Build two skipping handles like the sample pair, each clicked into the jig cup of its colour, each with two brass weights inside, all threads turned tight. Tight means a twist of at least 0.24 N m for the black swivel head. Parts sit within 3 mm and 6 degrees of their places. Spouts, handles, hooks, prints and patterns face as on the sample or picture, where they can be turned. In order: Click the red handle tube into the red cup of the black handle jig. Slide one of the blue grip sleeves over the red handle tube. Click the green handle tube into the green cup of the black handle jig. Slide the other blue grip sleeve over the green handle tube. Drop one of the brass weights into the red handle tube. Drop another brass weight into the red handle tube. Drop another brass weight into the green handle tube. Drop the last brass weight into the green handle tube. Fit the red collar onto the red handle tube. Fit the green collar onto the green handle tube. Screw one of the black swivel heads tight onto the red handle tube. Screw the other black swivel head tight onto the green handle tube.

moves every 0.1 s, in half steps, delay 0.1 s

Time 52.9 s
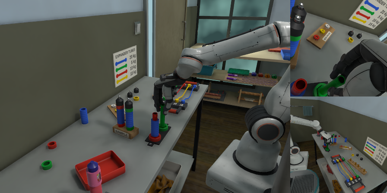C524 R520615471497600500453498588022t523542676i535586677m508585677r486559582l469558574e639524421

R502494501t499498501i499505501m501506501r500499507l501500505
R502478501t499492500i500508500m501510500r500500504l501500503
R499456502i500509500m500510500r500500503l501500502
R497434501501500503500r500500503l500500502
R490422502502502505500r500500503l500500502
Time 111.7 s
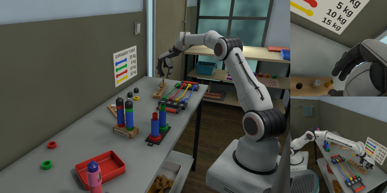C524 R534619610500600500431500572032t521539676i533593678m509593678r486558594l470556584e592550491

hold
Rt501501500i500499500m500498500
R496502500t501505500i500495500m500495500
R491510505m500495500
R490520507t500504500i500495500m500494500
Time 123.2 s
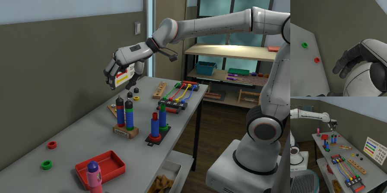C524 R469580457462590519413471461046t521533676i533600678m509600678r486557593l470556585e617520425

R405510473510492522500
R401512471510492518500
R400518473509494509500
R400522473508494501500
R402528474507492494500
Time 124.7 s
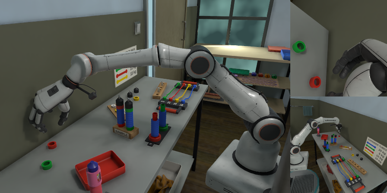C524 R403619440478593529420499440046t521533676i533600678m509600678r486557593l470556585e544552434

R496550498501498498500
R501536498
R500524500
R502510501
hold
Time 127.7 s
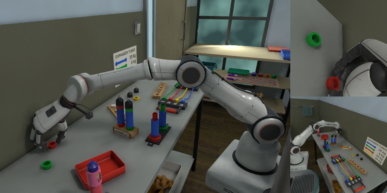C524 R400636438478593529420500439030t522540677i533592678m509591678r486557593l470556585e540558434

Rt500504500i500494500m500495500
R504500502t500499500i500499500m500495500
Rt500501500i500498500m500499500
Rt500505499i500497499m500499499r500501499l500500499
R502498501t501510498i500495499m500498499r500500496l500500496
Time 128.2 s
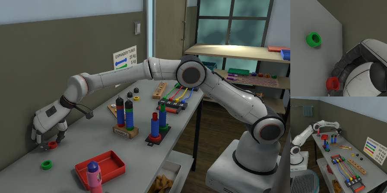C524 R401636438478593529420500439028t521540677i533590679m509588678r486557593l470556584e540558434

R504484502t501511497i499494498m500496498r500500496l501500496
R506468501r500500496l501501496
R515446500500502500500t501507499m500498500r500500496l501501496
R528434502500504500500r500501496
R549426504500508500500r500501496l500501497
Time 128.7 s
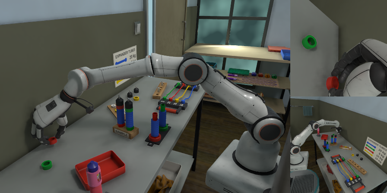C524 R405625439479593529419500441025t521542677i534590678m509586678r486557586l470557578e544553434

R566424505500512500500t502509498m500498499r500501496l500501497
R576424506500516500500t502510498i499493499r500501496l500501497
R583430506501520498500t502510497i499493498l500501497
R587436506501522498500r499502498
R589440507501524498500i499492498r499502498l500501498
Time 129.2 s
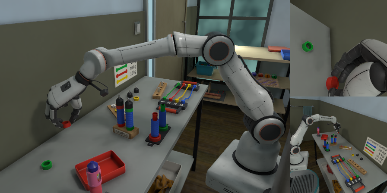C524 R424608441482593532411499454024t521543676i534590678m509586678r486559581l469559573e565534431

R589444507499524497500
R592446506499524497500r500502498
R592448506502524496500
R595452508502524496500
R597454509501524498500
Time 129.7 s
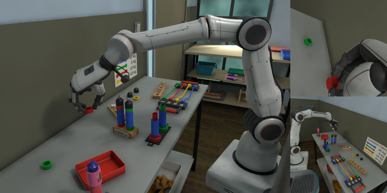C524 R448594443490593534403498475024t521543676i534590679m509586678r486561579l469560572e589523428

R597458509501524498500
R598462507502524496500
R602466508500526496500
R603470509500526496500
R601476510500524496500
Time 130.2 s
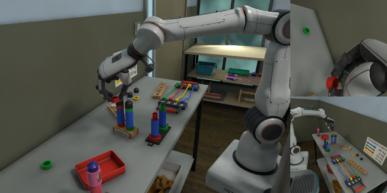C524 R478584445498593536400498500024t521543676i534590679m509586678r486561579l469560572e614520427

R602486508502524496500
R603496509502524496500
R601512510500522496500
R592528511500518496500
R571548508502514496500
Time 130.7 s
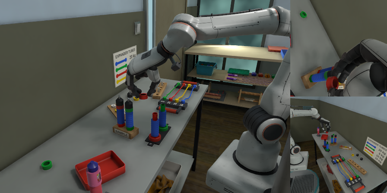C524 R505587448505593535402498519024t521543676i534590679m509586678r486561579l469560572e637523428

R550560505502510496500
R527558503
R513550501499502497500
R504536500t502508498
R502526501t502506499i499493498m500499500r499500500
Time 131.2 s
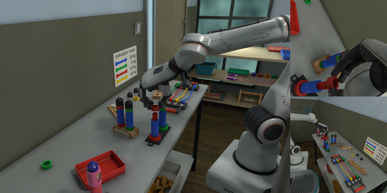C524 R510599448507593535402499522024t521543676i534590679m509586678r486561579l469560572e641525429

R502512501t503507499
hold
Rr500500501l501500501
hold
Rt501505499i499495499m500501500r500500502l501499502
Rr500499502l501499502
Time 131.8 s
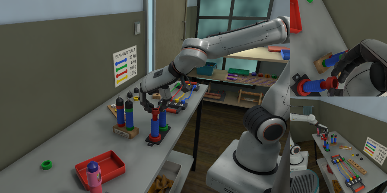C524 R510601448508593535402499522024t522542677i534590679m509586678r486561580l469560573e641525429

R499500502r500499503l501499502
Rt501504499m500499499l501499502
R499500502
hold
Rt501506499i499495498
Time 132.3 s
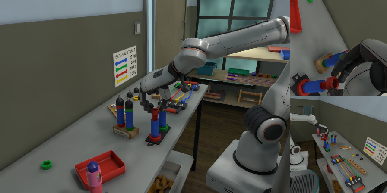C524 R510601448508593535402500522025t522541677i534590679m509586677r486560584l469558576e641524429

R502500501t501507499
R503502503502500501500t501508498i499494498m500499500r500500498l500500499
R503504503508500501500r500501498l500501498
R502506505510500502500r500501497l500501498
R499506506
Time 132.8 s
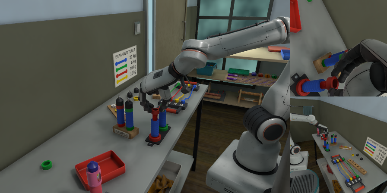C524 R510602449507592539403498522025t522542677i534590678m509586677r486560582l469558574e641525430

R499506506l501500499
R499508508
R499510506
R501510503
R500508500
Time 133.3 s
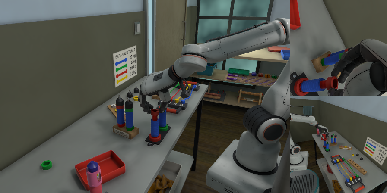C524 R510604450507591540403497522024t522542677i534590678m509586677r486560581l469559573e640524429

R500504500
hold
hold
R502508501
R502518501
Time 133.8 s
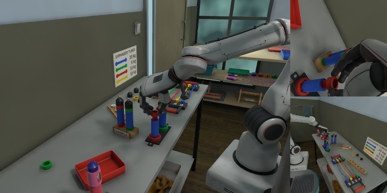C524 R510605450506591540403497522025t522542677i534590678m509586677r486560581l469559573e640524429

R502524501
R502524501
R499518502
R499512502
R502506501
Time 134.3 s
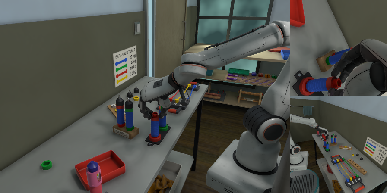C524 R510610450506591540403497522025t521541677i534589678m509585677r486560581l469559573e639524429

Rt502509498r499501499
Rt503510498m500498500l500501499
Rt503511497i498493498m500498499
Rt502508499i499495499
R501504503t501503500i500498500m500499500l500499500
R501500503t500499500i500501500m500501500l501499501
Rt500499500l501499501
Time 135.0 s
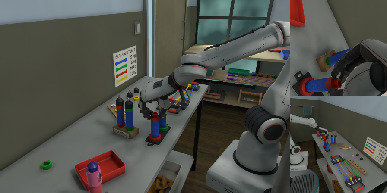C524 R510610450506591540403497522026t521541677i534590679m508585677r485561580l468559573e639524429

Rt500498500i500502500m500503500
R502498501t500498500i500503500m500503501
R502498501t500494500i500507500m500509501r500499502l501499502
Rt500495500m500509501r500500505l501498505
Rt500498500i500503500r500497508
